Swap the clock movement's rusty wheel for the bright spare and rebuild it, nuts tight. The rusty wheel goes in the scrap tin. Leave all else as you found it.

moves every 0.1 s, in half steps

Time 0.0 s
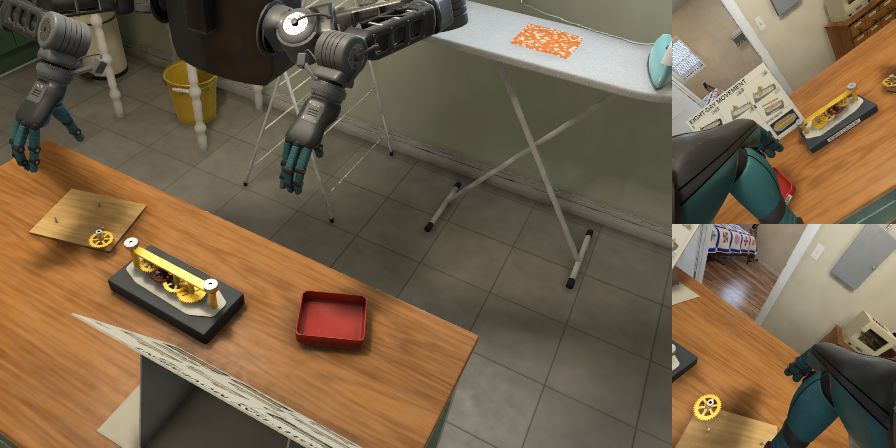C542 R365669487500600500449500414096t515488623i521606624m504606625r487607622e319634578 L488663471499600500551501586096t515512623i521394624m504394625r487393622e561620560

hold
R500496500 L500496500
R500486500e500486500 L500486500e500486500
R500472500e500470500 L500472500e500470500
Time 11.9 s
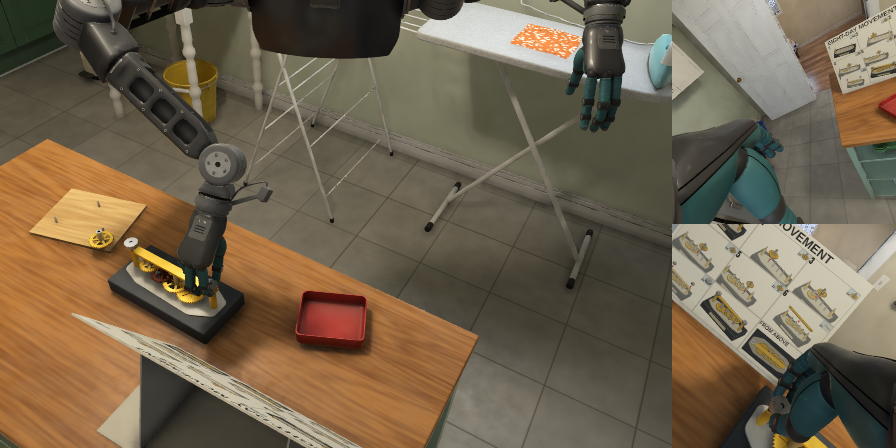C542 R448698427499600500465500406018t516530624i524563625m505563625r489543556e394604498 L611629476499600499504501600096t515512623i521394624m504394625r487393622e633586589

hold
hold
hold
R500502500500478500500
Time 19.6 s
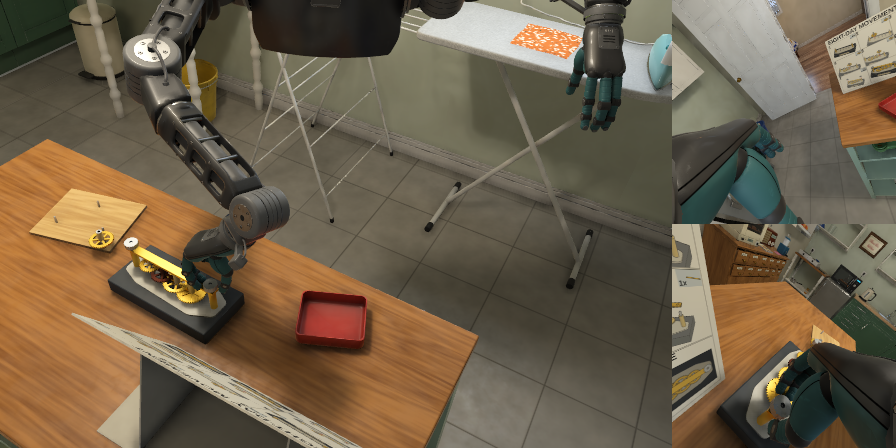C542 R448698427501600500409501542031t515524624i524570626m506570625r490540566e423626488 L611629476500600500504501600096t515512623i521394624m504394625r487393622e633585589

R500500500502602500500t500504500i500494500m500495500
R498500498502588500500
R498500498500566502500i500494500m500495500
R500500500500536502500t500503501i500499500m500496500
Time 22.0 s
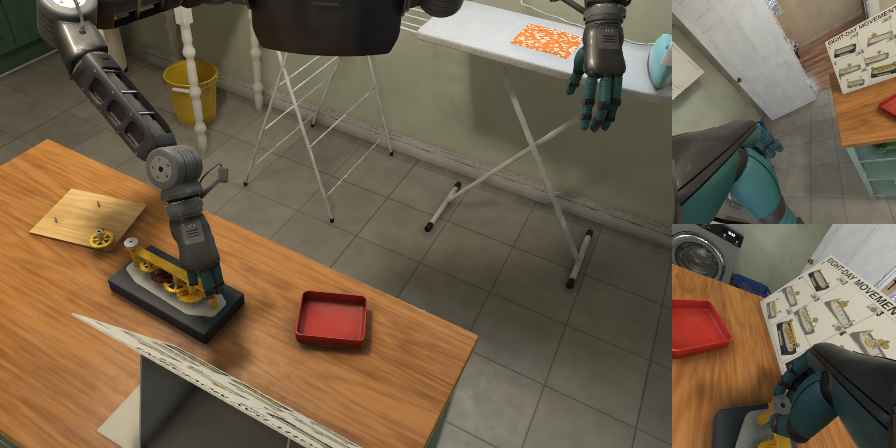C542 R447698427500600500537500407020t516530624i524565625m506564625r490543556e381608507 L611629476500600499504501600096t515512623i521394624m504394625r487393622e633584589

Rt500495500i500504500m500504500
hold
Rt500498500i500503500m500502500r500500501
R500500500500504500500t500499500m500502500r500499505
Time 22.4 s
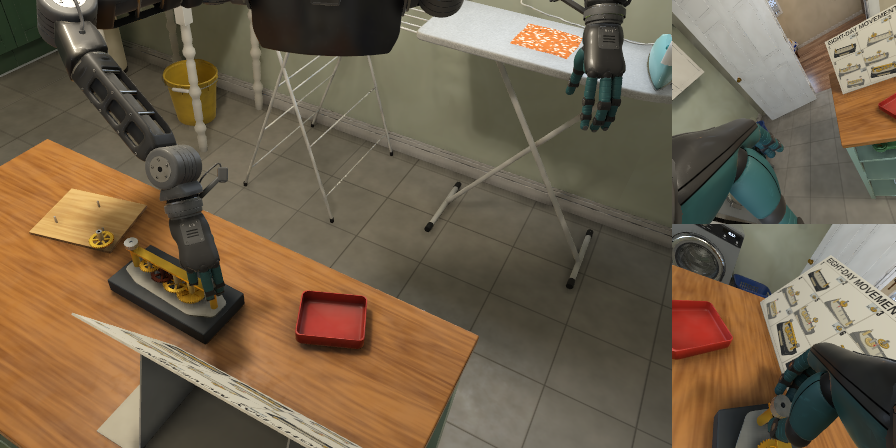C542 R447698427500600501537501407028t516525624i524569625m506568625r490542556e381608507 L611629476500600499504501600096t515512623i521394624m504394625r487393622e633584589

R500502500502530500500r500499505
R500502500500560500500t499499501r500499506
R502500498500590500500i499500500r500499505e527520475
R502498498500608500500
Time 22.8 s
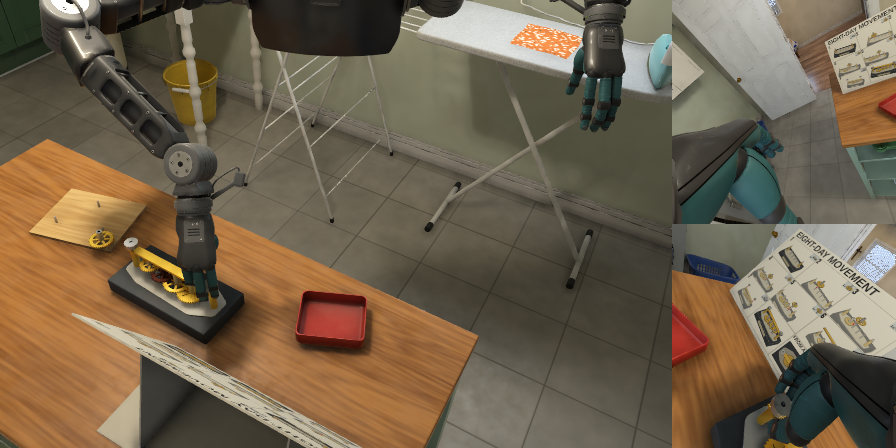C542 R447698428501600501500501400031t515524625i524570626m506570625r490540564e384611505 L611629476500600500504500600096t515512623i521394624m504394625r487393622e633585589

R502498498500618502500r500500502
R502498498500620502500e583518446
R502500498500618502500
R502500498500618502500
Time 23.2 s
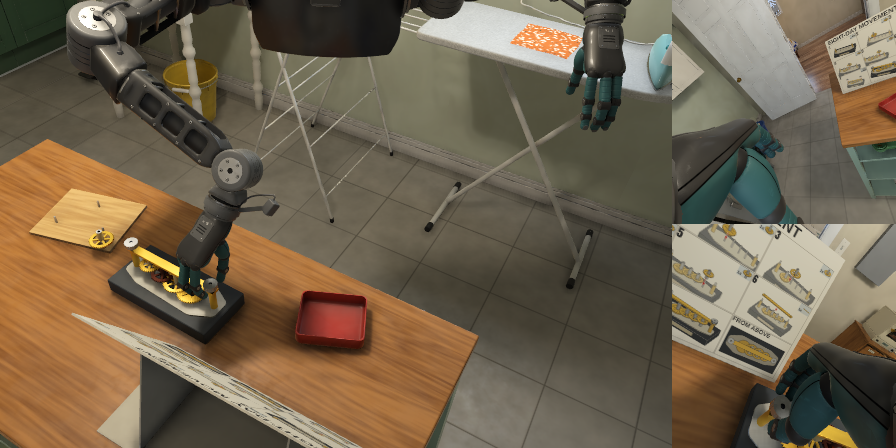C542 R448698427501600500426501433031t515524625i523570625m506570625r490540566e398615495 L611629476500600499504501600096t515512623i521394624m504394625r487393622e633585589

R502502500502618502500
R502500500502620502500
R502500500502620500500
R502500500502618500500
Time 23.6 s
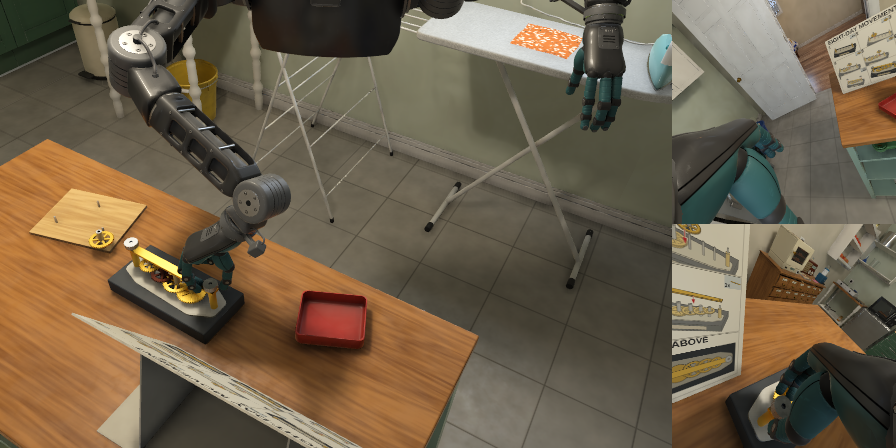C542 R448698427501600500401501511031t515524625i523570625m506570625r490540566e417623489 L611629476500600500504500600096t515512623i521394624m504394625r487393622e633585589

R500500500502614500500
R500500498500610502500t500506500i500495500m500495500
R498500500500594502500
R498500500500576500500t500506500i500494500m500495500
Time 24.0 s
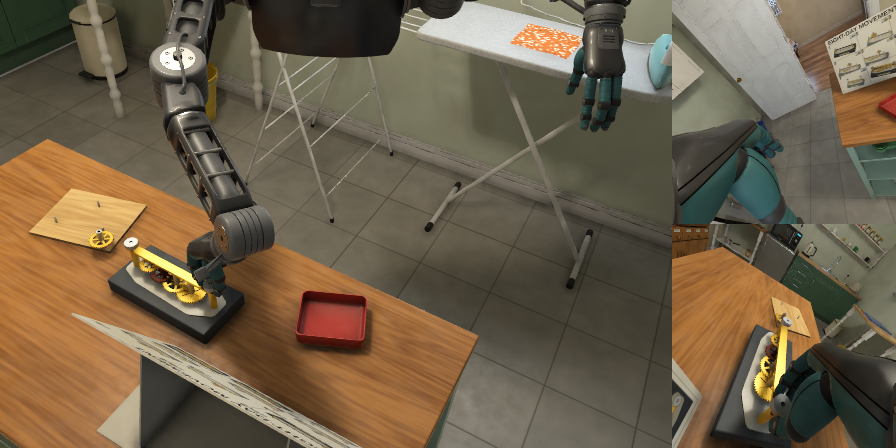C542 R448698427500600500437500577023t515528625i524567626m506566625r490540566e434628488 L611629476500600499504501600096t515512623i521394624m504394625r487393622e633585589

R498500498500554500500t500501500i500498500m500499500
R500500498500530500500t501508498i500496499m500497499r500500499
R502500500500500500500t502515495i499494498m500494497r500500497
R498500500500470500500t502518494i498491497m499492497
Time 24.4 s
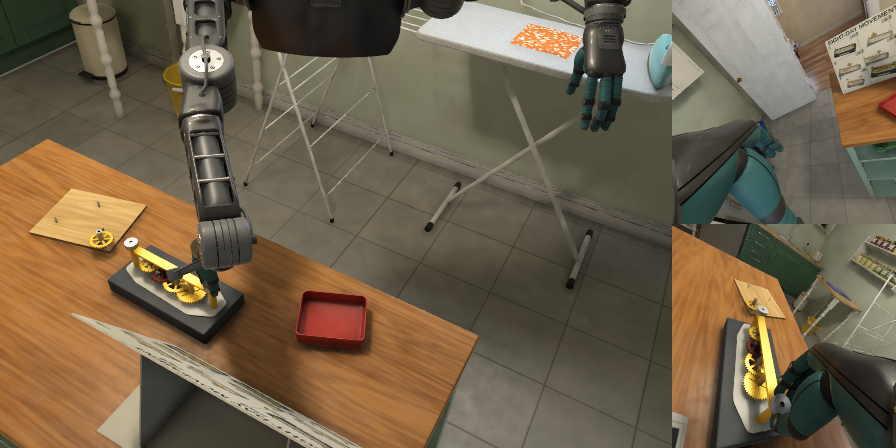C542 R448698427501600500457500590019t515531624i524565626m506565625r490540564e444629489 L611629476500600499504501600096t515512623i521394624m504394625r487393622e633585589

R498500500500450500500t501516494i498490497r500500497
R500500500498430500500t501517494i498489497m500491497r500500497
R500500500498408500500
R498500500498392500500r500500497
